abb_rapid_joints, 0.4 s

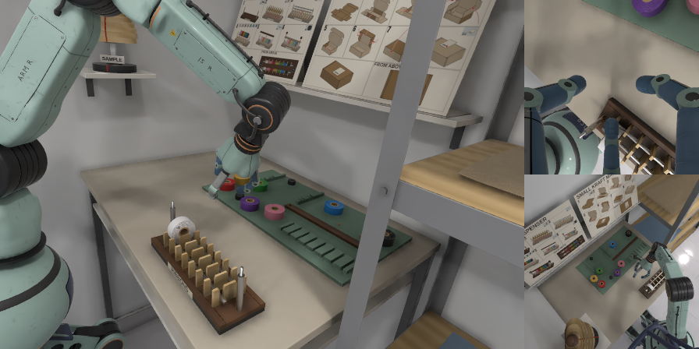R joints 37 16 103 34 76 41, 368 -143 136, 2 55 -84, -7 -83 -55, 62, tips 0 -40 146, 33 19 146, -33 19 146. Torso joints 163. Base. Camera -11 -727 450, 60 71 -37, 78 -62 8
MoveAbsJ [37.5,16.2,103.2,34.4,76.3,40.6], vmax, fine, tool0;
g_MoveTo 62.0;
Set_thumb [0.0,-39.9,146.2];
Set_index [33.5,19.0,145.7];
Set_middle [-33.5,19.3,145.7];
Set_torso [163.0];
Set_base [0.0,0.0,0.0];

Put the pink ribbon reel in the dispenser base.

MoveAbsJ [17.9,22.8,89.2,10.9,58.7,76.5], vmax, fine, tool0;
g_MoveTo 73.6;
Set_thumb [0.0,-44.2,146.6];
Set_index [38.7,22.5,146.5];
Set_middle [-38.8,22.0,146.6];
Set_base [-0.1,0.0,0.0];
